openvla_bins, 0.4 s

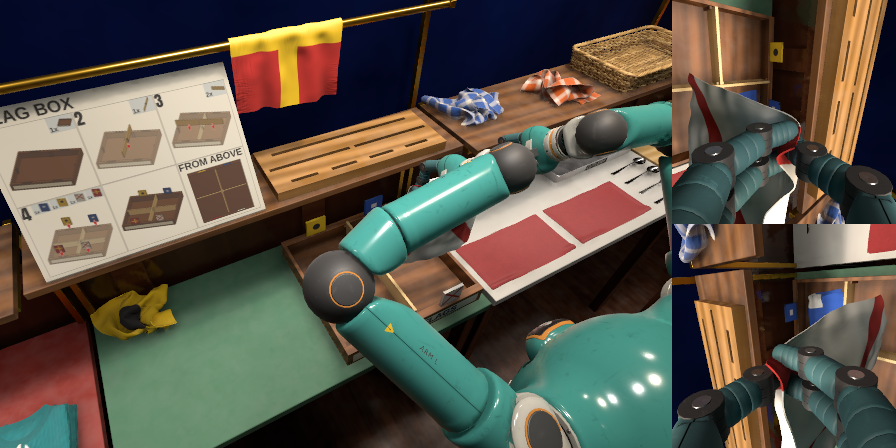R 341 -131 902, -35 6 93, 32 94 6, 0, tips 0 -4 145, 12 0 146, -12 2 146. L 169 -69 832, -34 4 94, -32 -94 -7, 0, tips 0 6 146, 12 1 145, -12 -1 146. Base. Camera 1795, 2 -70 -71

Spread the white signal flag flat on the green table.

128 151 144 103 137 119 0 128 128 128 128 128 128 128 128 128 128 152 145 103 136 119 0 128 128 128 128 128 128 128 128 128 128 128 128
